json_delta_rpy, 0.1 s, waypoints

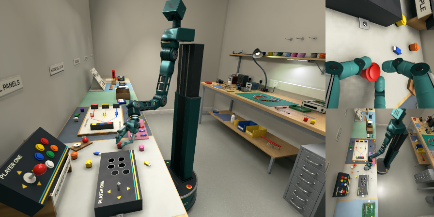R 538 259 41, 76 30 -58, 59 -70 41, 26, tips 0 -25 152, 11 7 147, -23 13 152. Base. Camera 743 1122 553, -46 -82 -33, -88 48 4

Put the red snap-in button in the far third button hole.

{"arm": {"position": {"x": 0.0, "y": 0.0, "z": 20.0}, "rotation": {"roll": 0.1, "pitch": -0.8, "yaw": -0.1}, "grip": 0.07, "thumb": {"thumb_x": 0.0, "thumb_y": 10.7, "thumb_z": -4.0}, "index": {"index_x": -1.8, "index_y": -0.6, "index_z": -0.6}, "middle": {"middle_x": 13.9, "middle_y": -8.0, "middle_z": -6.0}}, "base": {"forward": 0.1, "left": 0.0, "turn_left": 0.1}}
